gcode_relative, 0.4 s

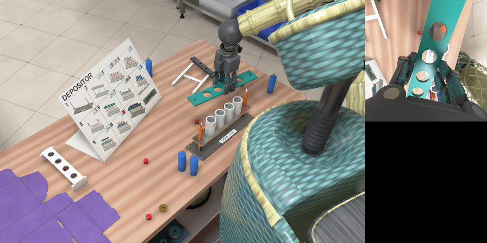R 617 -170 208, 1 -1 -100, -99 -12 -1, 52. Base. Camera -257 457 1106, 62 -32 -72, -45 -90 2

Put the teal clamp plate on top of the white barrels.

G91 G1 X-47.7 Y18.8 Z-5.1 A0.0 B0.0 C10.1 S42.3
